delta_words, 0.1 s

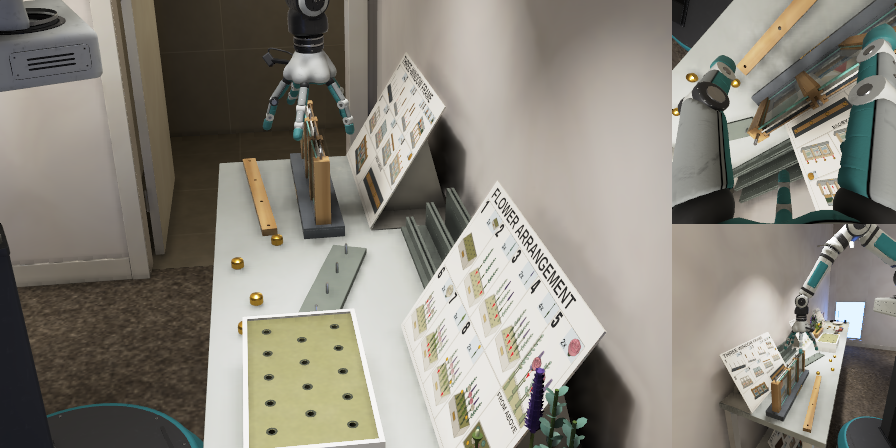R -61 560 1574, 0 100 0, 99 0 11, 158, tips 0 -91 146, 110 -36 132, 52 72 147, -52 72 147, -111 -36 131. Base. Camera 784, -1 45 89, 100 2 0

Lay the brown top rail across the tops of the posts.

R away 1t500506500i503499497m499498500r501499500l498499498
